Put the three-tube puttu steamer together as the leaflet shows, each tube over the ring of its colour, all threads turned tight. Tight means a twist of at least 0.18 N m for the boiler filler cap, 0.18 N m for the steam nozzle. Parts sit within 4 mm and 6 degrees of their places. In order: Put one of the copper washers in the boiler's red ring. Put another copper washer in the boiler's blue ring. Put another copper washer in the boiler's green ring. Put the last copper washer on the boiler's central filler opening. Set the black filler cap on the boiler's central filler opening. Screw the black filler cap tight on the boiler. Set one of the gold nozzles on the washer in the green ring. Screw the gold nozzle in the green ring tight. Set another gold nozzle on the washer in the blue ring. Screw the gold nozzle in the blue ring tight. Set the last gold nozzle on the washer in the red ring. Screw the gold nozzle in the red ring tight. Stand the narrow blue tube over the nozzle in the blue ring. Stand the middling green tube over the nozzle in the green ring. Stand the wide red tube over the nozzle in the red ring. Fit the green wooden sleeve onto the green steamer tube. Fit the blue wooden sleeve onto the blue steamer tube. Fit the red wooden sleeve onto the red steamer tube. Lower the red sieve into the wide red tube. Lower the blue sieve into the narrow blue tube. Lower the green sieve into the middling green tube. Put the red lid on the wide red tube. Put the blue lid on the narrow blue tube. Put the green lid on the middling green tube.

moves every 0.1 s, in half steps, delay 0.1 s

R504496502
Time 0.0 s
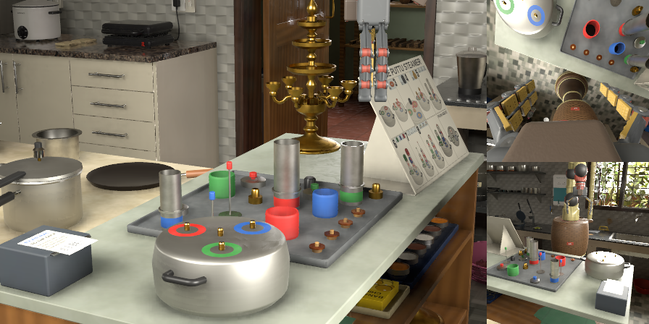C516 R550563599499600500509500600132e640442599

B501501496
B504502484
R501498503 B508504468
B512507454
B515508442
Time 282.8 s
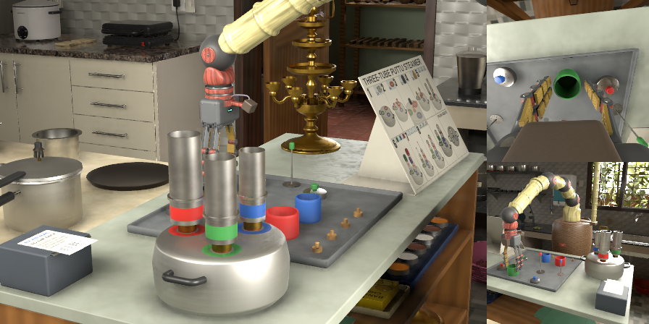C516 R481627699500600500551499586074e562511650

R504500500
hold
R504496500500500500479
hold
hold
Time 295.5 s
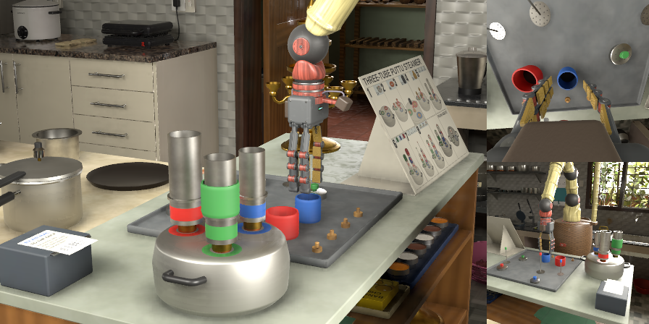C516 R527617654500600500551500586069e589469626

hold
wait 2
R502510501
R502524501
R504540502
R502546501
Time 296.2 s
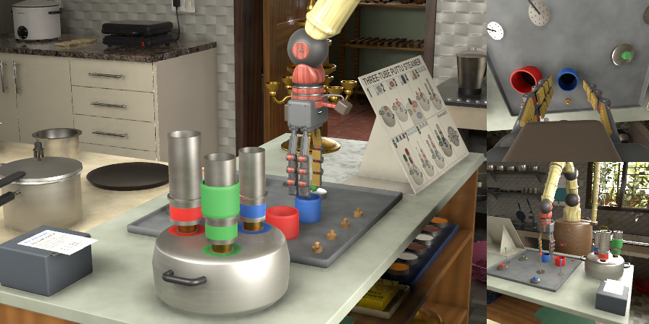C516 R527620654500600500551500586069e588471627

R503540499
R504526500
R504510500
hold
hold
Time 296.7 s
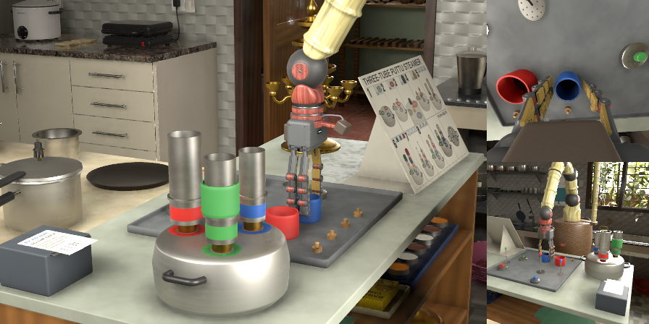C516 R527630654500600500551500586069e583476629

R502496501500500500478
hold
hold
hold
hold
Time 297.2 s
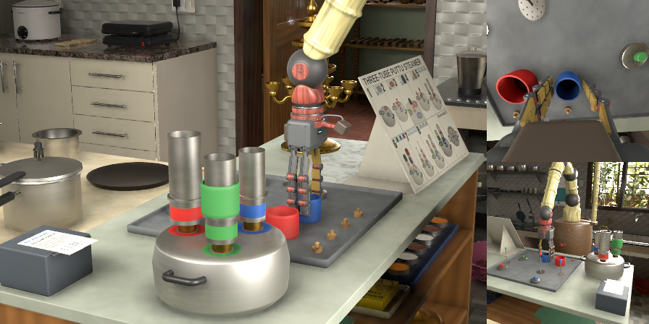C516 R527629654500600500551500586064e583476629

hold
hold
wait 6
R502498501
hold
hold
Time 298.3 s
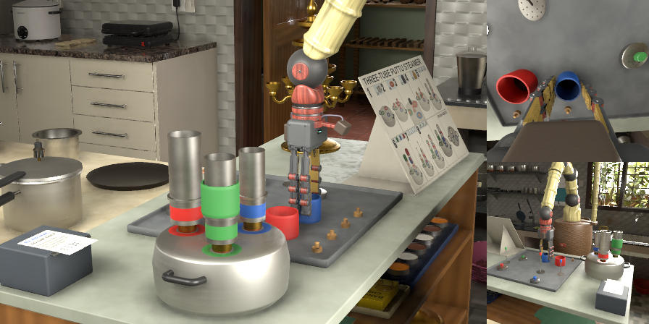C516 R527629654500600500551500586052e583476629

R501480498
R499458493
R493434477
R487420459
R481414444
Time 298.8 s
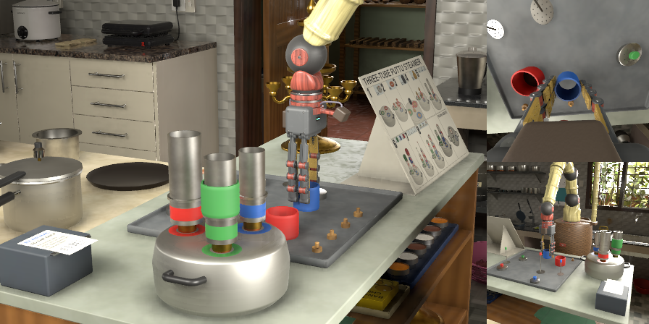C516 R526620651500600500551500586052e586472626

R477416433500500500500
R473418427
R472422424
R470424424
R471426422
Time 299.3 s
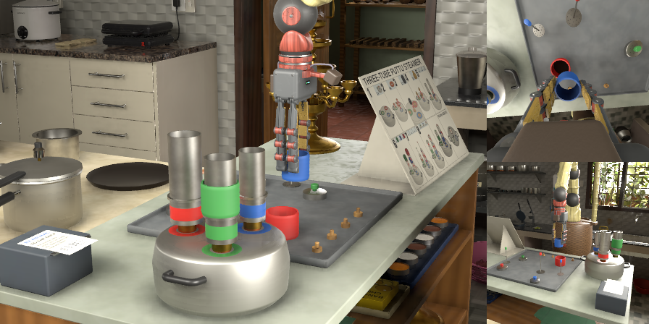C516 R519599632499600501551500586052e594460613

R470428419
R471430417
R469430417
R469432417
R468434414
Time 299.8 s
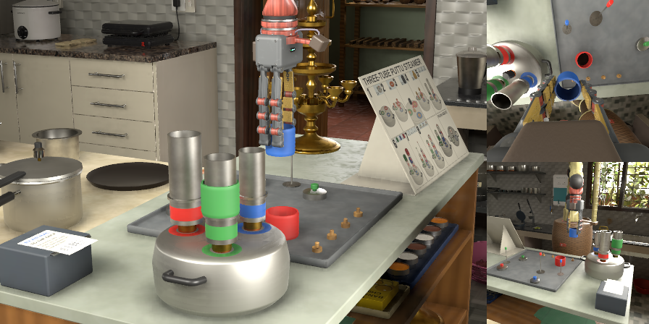C516 R510581610500600501551500586052e598455603

R468436414
R467440411500500500500
R469446410
R470462415
R475482428
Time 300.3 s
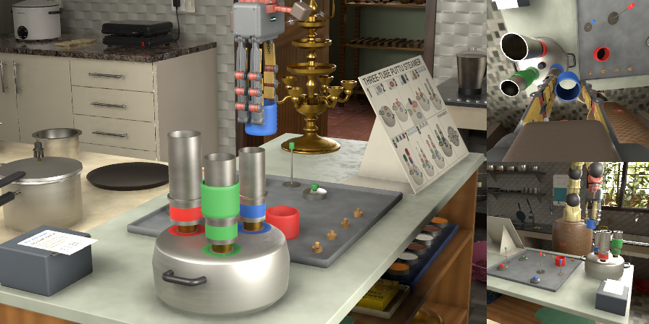C516 R501565586500600501551499586052e597453594

R485506454
R495520481
R502518496
R504508502
R504500502
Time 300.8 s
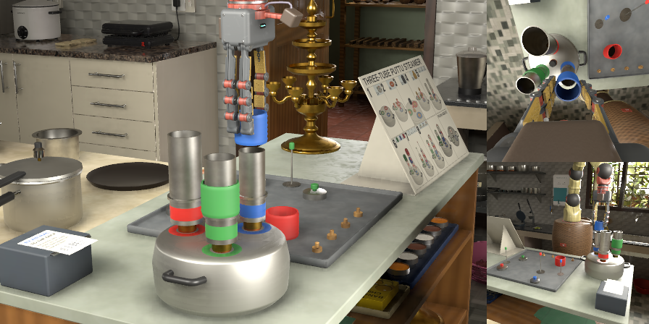C516 R498568577500600500551500586052e593456589

hold
hold
hold
hold
hold
R504500502
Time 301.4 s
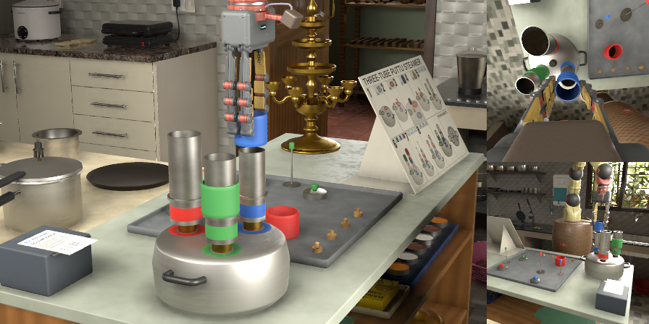C516 R498569577500600500551500586052e593456589

R504506502
R504508502
R504508502
R504508500
R504508500
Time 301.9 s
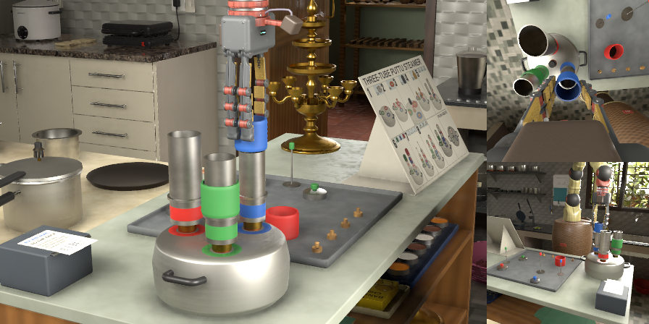C516 R498571577500600500551500586052e592457589

R504506502
R504506502
hold
hold
hold
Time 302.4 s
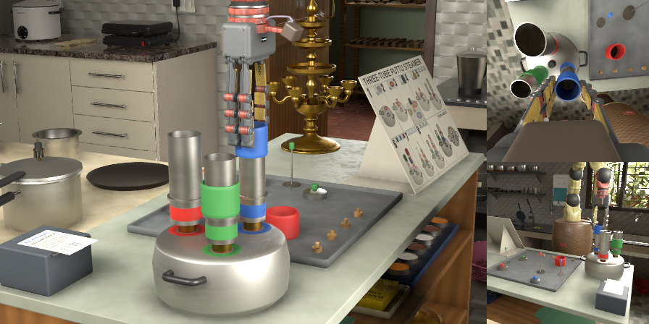C516 R498573577500600500551500586052e591457589

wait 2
R504510502
R502524501
R504540502
R502548501
R504550500
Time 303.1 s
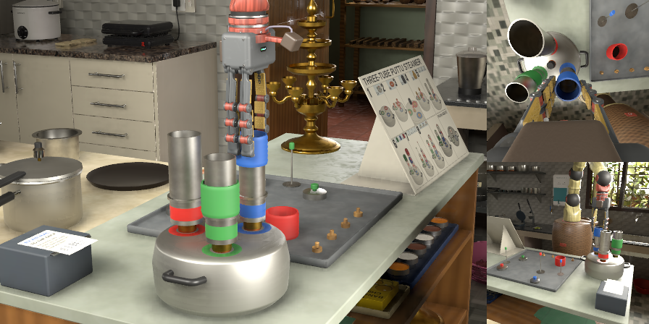C516 R498579577500600500551500586052e589459589

R503546499
R504536500
R504524502
R504508502
hold
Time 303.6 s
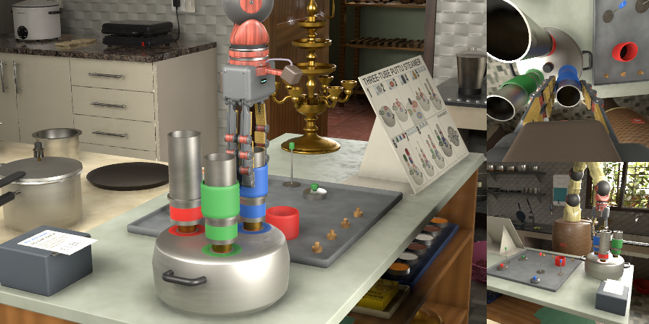C516 R498590577500600500551500586052e585464588

hold
hold
R504500502501500498510
hold
R504500502500500500500
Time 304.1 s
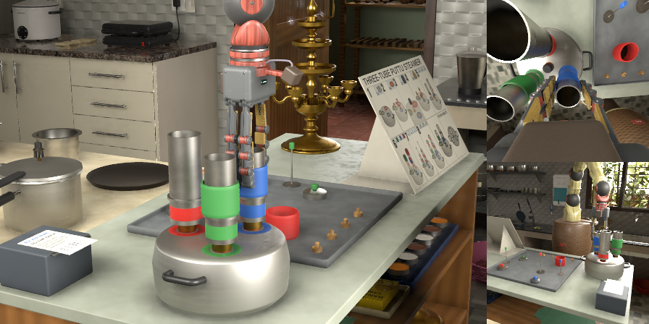C516 R498590577500600500551500586052e585464588

hold
hold
R504496500
hold
hold
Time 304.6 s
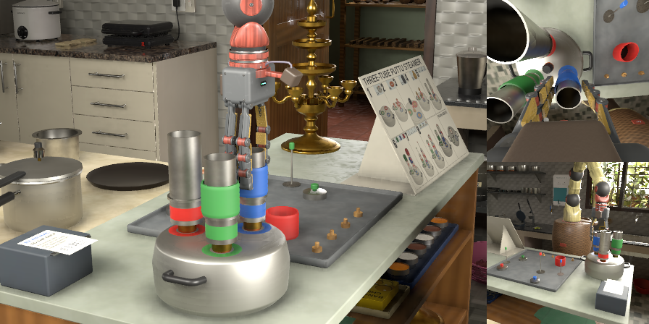C516 R498591577500600500551500586062e584464588

hold
R502476501
R502454501500500500517
R502426501
R506414507
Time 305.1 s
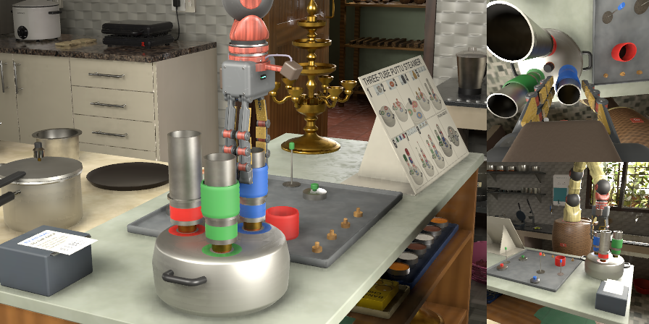C516 R497587577500600500551500586062e586462589

R514428539
R524456576
R530488601
R532506608
R533520604
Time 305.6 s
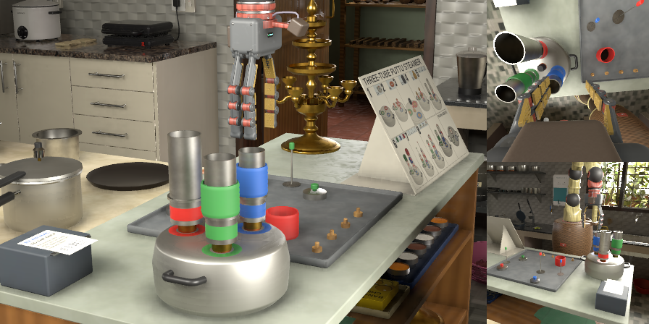C516 R501573591500600500551500586079e594455595

R532528601
R532538597
R530550592
R526566581500500500500
R522580571
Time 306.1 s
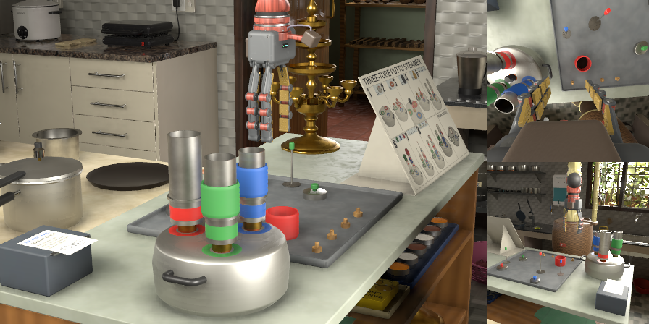C516 R509583617500600500551500586079e595456605

R518590554
R515598539
R511594524
R508582512
R505560504
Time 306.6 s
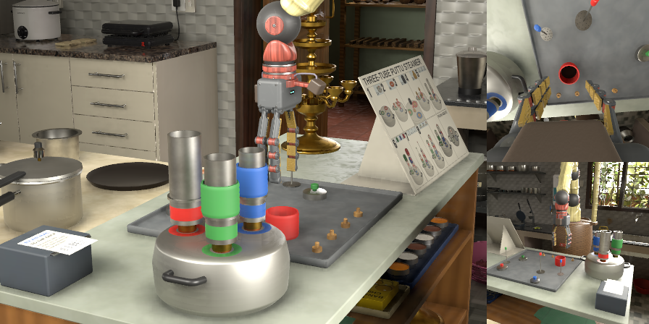C516 R512607631501600499551500586079e586466613

R506540501
R504518500
R504508500
hold
hold
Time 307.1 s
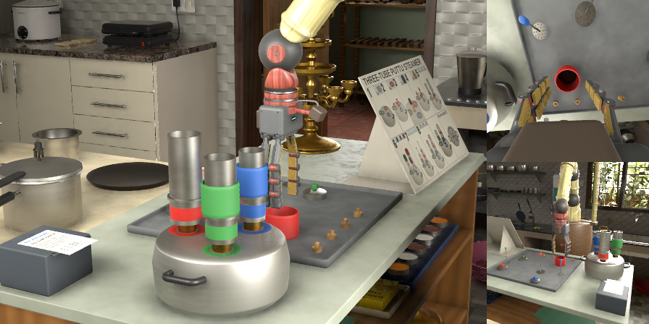C516 R513618632500600500551500586079e581471615

hold
hold
hold
R502510501
R502524501
R503540499
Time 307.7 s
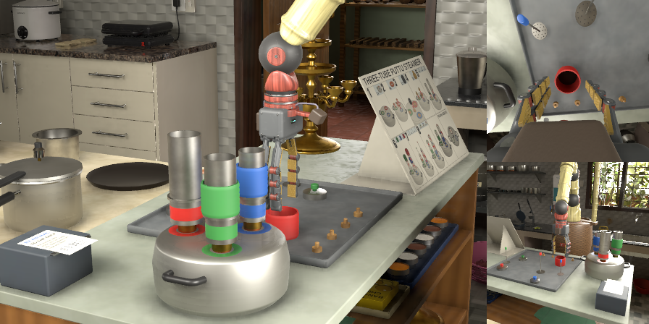C516 R513620632500600500551500586079e581472615

R502544501
R504538500
R502524501
R503510499
hold
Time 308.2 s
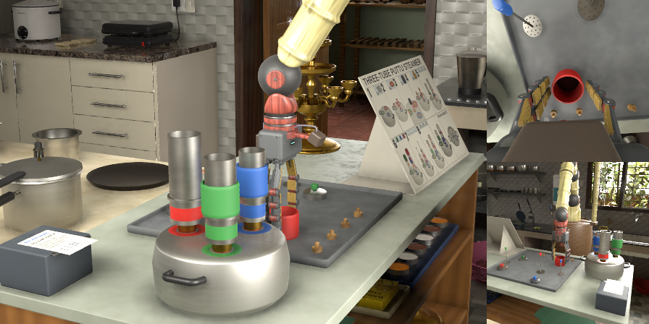C516 R512630631500600500551500586079e576478616

hold
R504496502500500500480
hold
hold
hold
hold
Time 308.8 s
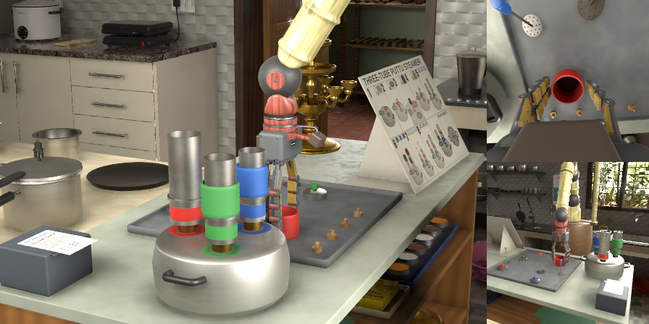C516 R512630631500600500551500586076e576479616

hold
hold
hold
hold
hold
R503478499
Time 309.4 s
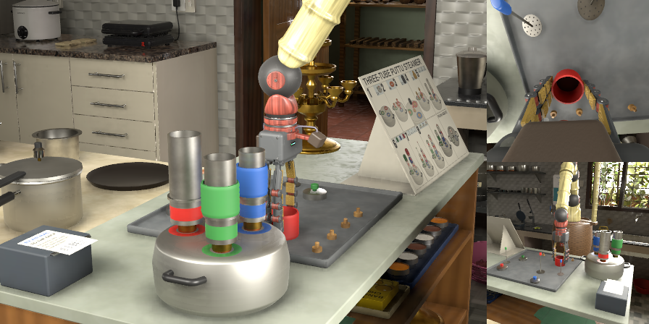C516 R512630631500600500551500586064e576479616

R499456497
R492428488
R485412478500500500500
R475402467
R468402458
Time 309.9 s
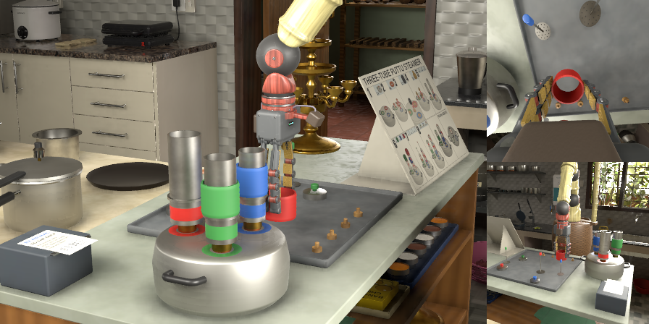C516 R511617629500600500551500586064e581471613

R463406451
R460408447
R459410443
R458412442
R456414441
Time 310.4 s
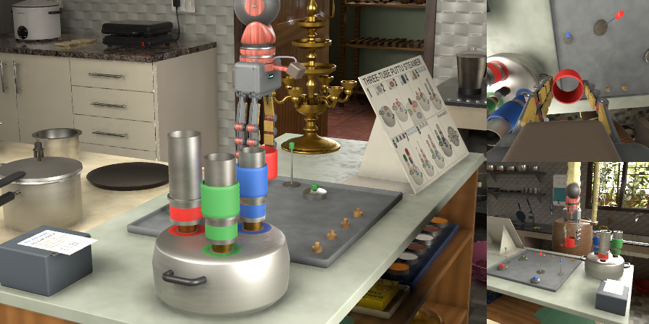C516 R500592615500600500551500586064e586463605

R455418439
R453420438
R453420438
R452422435
R453424434
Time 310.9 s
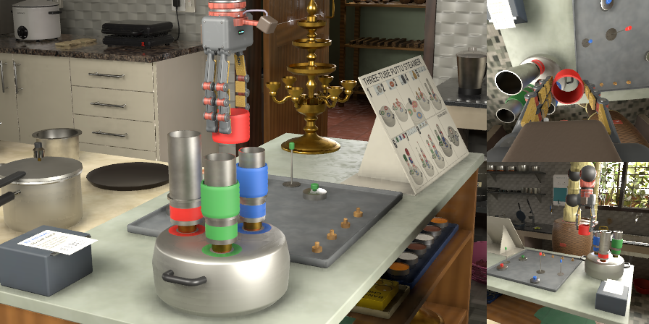C516 R488571599500600500551500586064e584461598

R450430430
R448438429
R453468434
R459498443
R478522466
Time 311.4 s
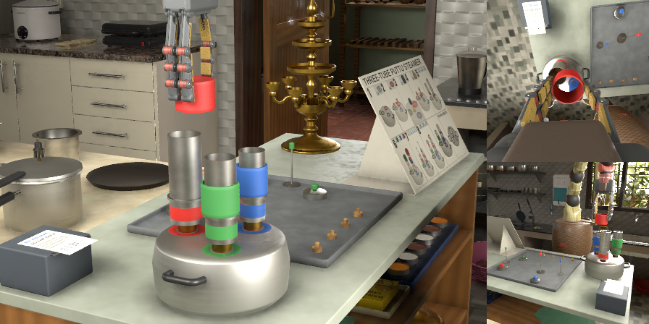C516 R474555580500600500551500586064e576466590

R494526489
R504520502499500502500
R507508503
hold
R503498499
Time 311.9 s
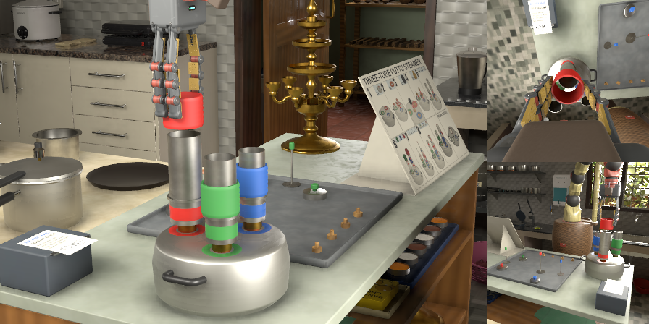C516 R470561575500600500551500586064e573470588

hold
hold
hold
hold
hold
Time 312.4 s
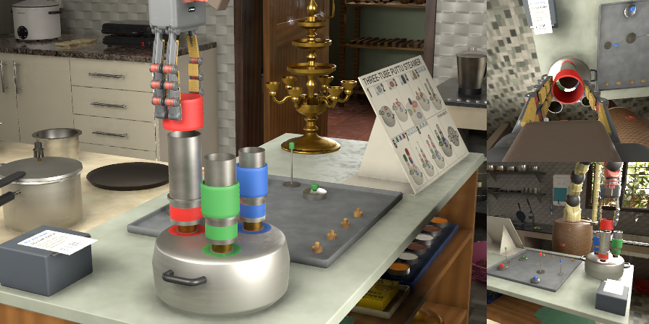C516 R470561575500600500551500586064e573470588

hold
R504496502
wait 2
R505498502
R507500503
R505504502
R504506502
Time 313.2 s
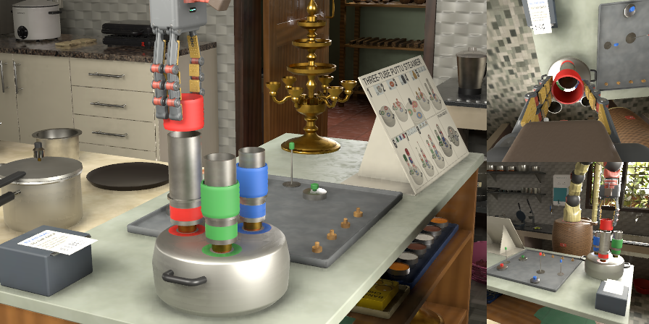C516 R470561576500600500551500586064e573470588

R504506502
R504506502
R504504500
R504504500
R504504500
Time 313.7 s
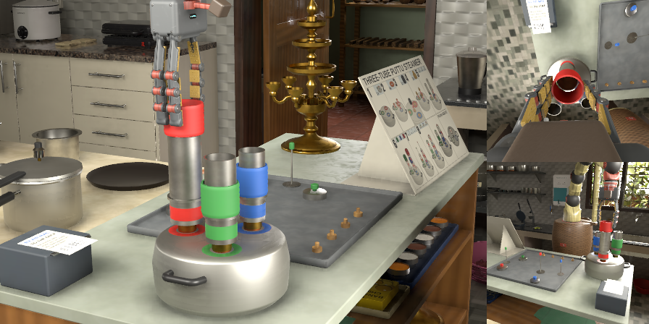C516 R470564576500600500551500586064e572470588

R504506502
R504504502
hold
hold
hold
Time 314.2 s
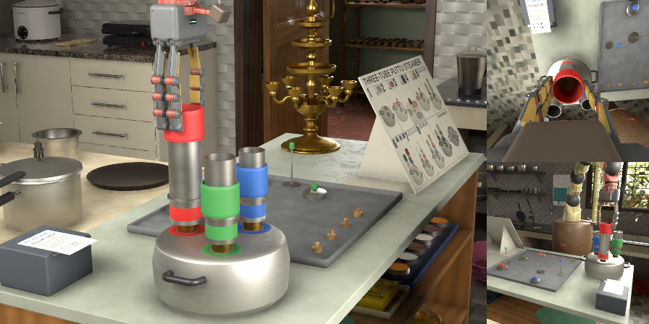C516 R470566576500600500551500586064e572471588

R504510500
R504526502
R504542502
R502548501
R504554500
R504554500
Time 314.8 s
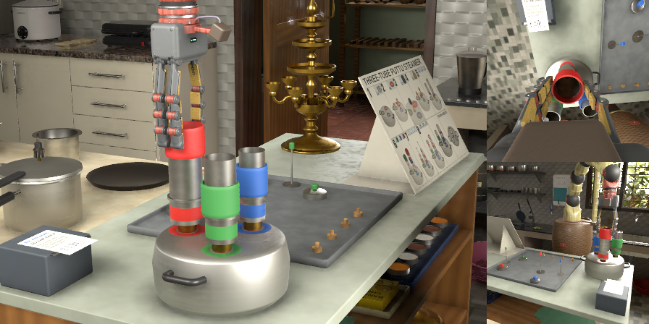C516 R470575576500600500551500586064e570474588

R504554502
R504550502
R504538502
R504524500
R504510500
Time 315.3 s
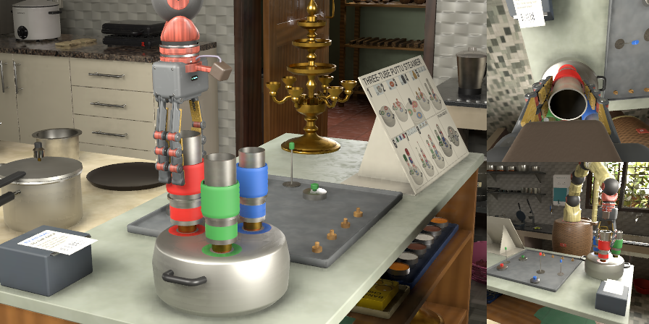C516 R470589576500600500551500586064e567479587

hold
R504498502
hold
R502498501502500501511
hold
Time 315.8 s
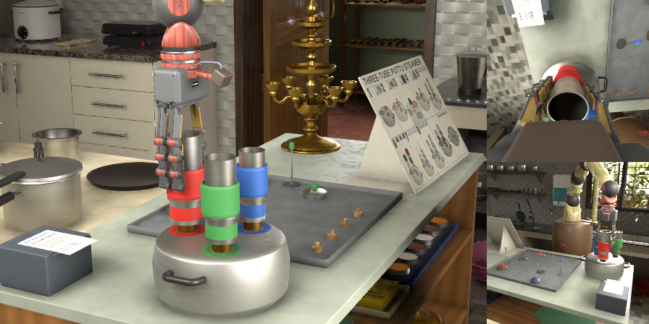C516 R470591576500600500551500586064e566479587

hold
R504498502
hold
hold
hold
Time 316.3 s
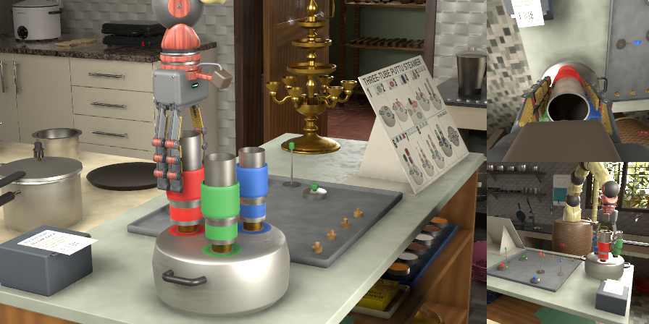C516 R470591576500600501551500586075e566480587

hold
hold
R504478502
R502456501
R502426501
R504408502500500500460
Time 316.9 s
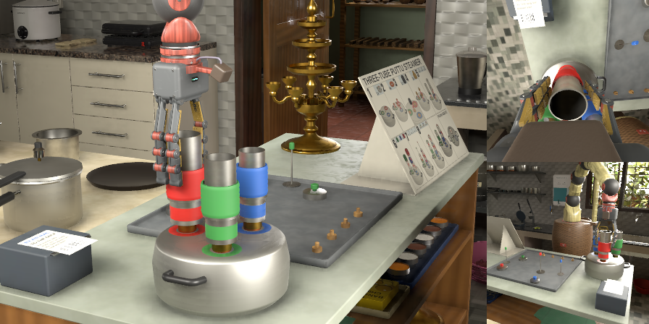C516 R470587576500600501551500586075e567478587

R506396507500500500460
R509400519498500499460
R514430554
R520470589500500500460
R523504608501500498461
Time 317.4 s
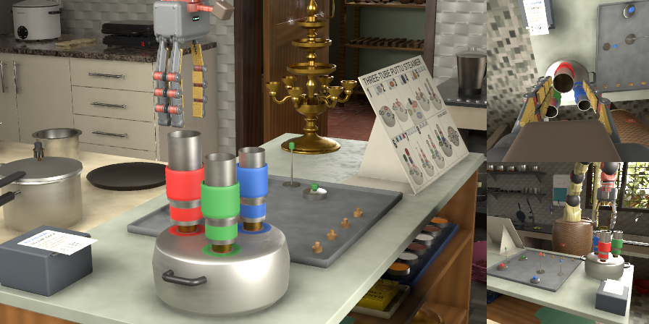C516 R471564581499600500550501586064e574469590

R523518608
R522526605
R525530603
R526532601
R525534603
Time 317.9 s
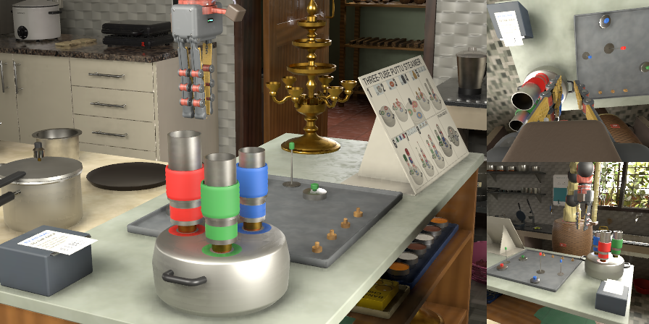C516 R476569609500600500550500586025e576467602

R523536602
R523538602
R522540599
R522542599
R523546597
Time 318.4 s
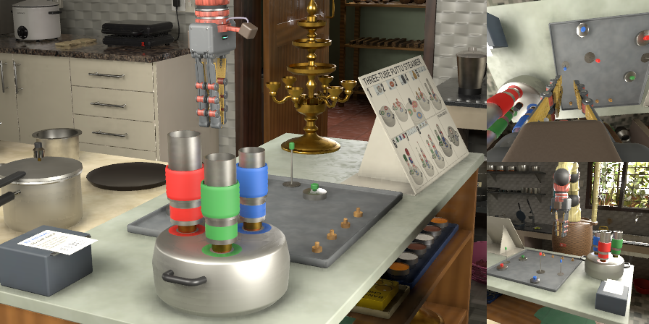C516 R481580637500600500550500586025e576470615

R523546593
R521548581
R517548566
R511540540
R506530516
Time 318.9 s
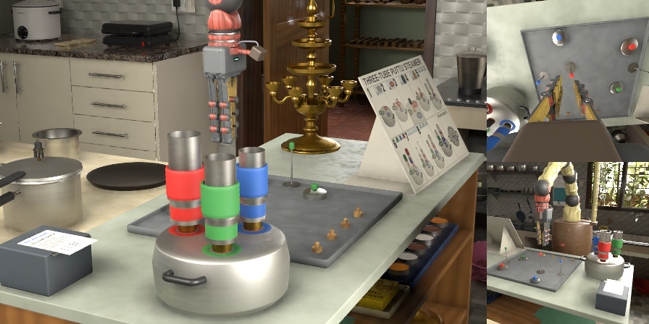C516 R486594660500600500550500586025e574477627

R503516503
R504506500
R504500500499500502500
hold
hold
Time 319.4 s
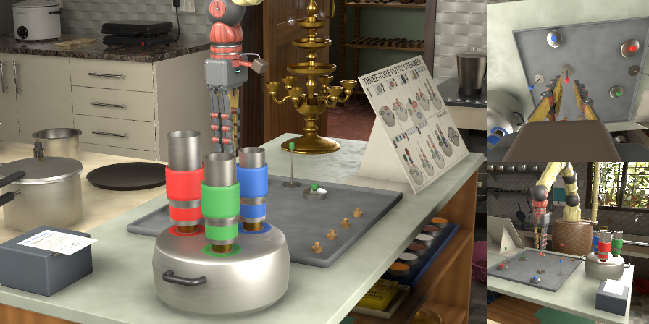C516 R486599662500600500550500586025e573479628

hold
hold
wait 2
R502498501
hold
hold
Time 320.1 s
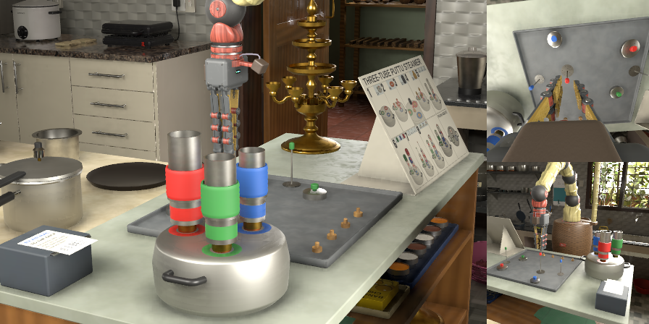C516 R486599662499600500550500586025e573479628

hold
R504512500
R505530498
R505538498
R502530501
R502514501500500500500
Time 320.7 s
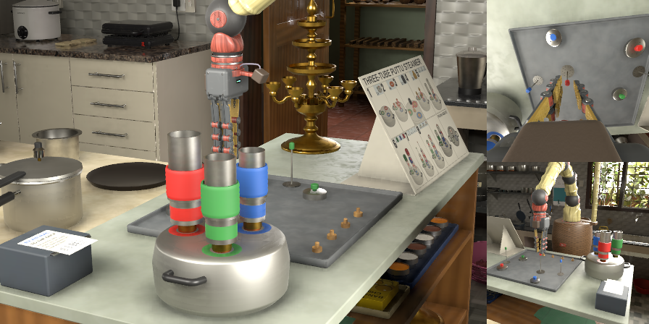C516 R486605661500600500550500586025e571482629

hold
hold
R504496500500500500482
hold
hold
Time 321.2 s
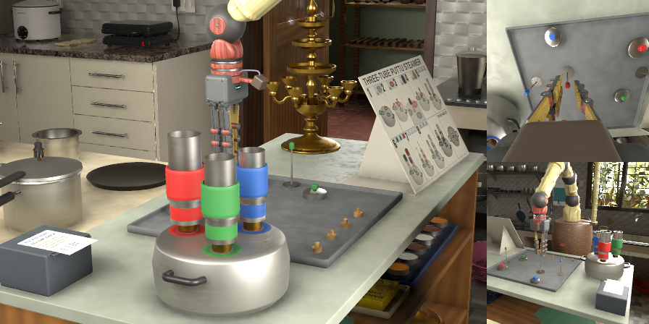C516 R486607661500600500551500586025e570483629

hold
hold
hold
hold
hold
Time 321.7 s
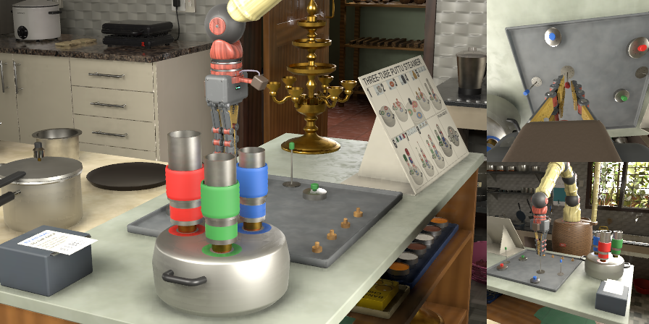C516 R486607661500600500551500586010e570483629

hold
R504496502500500500497
hold
hold
hold
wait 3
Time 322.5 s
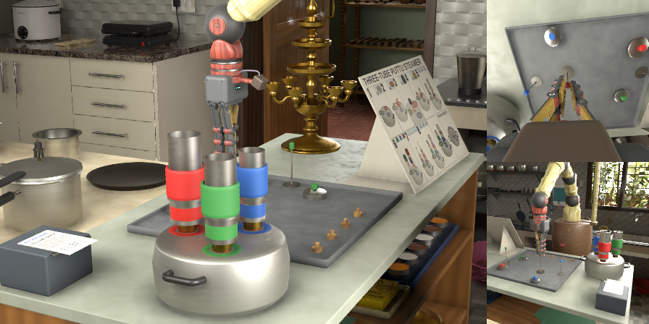C516 R486607662500600500551500586010e570483629

hold
hold
R503478499
R502456495
R498430484
R497416468
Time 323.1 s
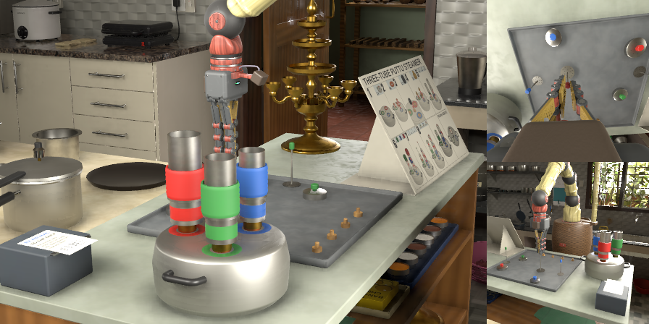C516 R486604661500600500551500586009e571481628

R493410451
R490412439
R488414432
R488418427
R488422423
